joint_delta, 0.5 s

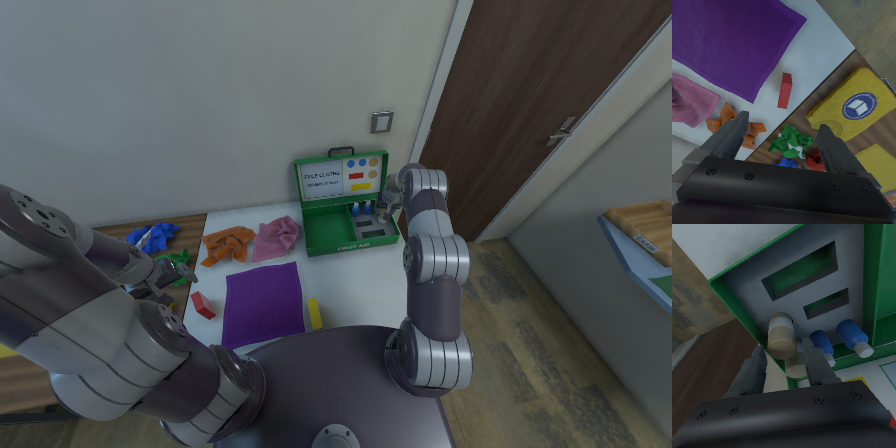R joints 13 55 16 64 0 27 0, 623 -316 117, 30 -7 -95, 22 97 0, 50. L joints 39 16 4 131 5 19 -14, 326 393 244, 16 9 -98, -48 87 0, 94. Torso joints 728. Base. Head -9 52. Camera 19 -12 837, 61 -9 -78, -15 -99 0

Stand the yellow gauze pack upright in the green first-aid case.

R445339563676508485469500 B500500500
